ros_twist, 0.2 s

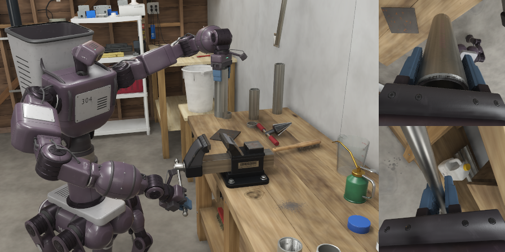R 718 -57 826, 32 65 -68, 76 25 60, 12. L 615 376 1221, 0 0 -100, 0 -100 0, 60. Camera 1455 -1027 1613, -55 75 -36, 81 58 -3

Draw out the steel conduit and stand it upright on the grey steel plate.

right_twist: {linear: {x: 0.000, y: 0.000, z: 0.000}, angular: {x: 0.00, y: 0.00, z: 0.00}}
right_gripper: {position: 0.000}
left_twist: {linear: {x: -0.106, y: 0.250, z: -0.073}, angular: {x: 0.00, y: 0.00, z: 0.00}}
left_gripper: {position: 0.050}
